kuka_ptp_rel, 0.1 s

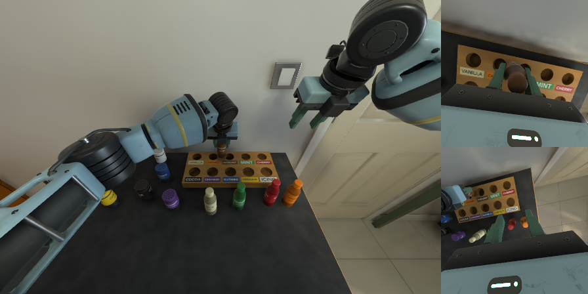R joints 113 42 -59 109 81 -110 61, 509 -216 1142, 34 1 -94, 1 -100 0, 45. L joints 106 4 -79 64 61 -85 59, 640 -3 955, 34 0 -94, -1 -100 -1, 37. Torso joints 434. Base. Head 0 42. Camera 182 0 1352, 74 0 -67, 0 -100 0

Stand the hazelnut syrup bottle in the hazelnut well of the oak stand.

L: PTP_REL {A1 -0.01, A2 -0.77, A3 -0.01, A4 -0.90, A5 -0.12, A6 0.14, A7 -0.08}
L: GRIP(31.2)
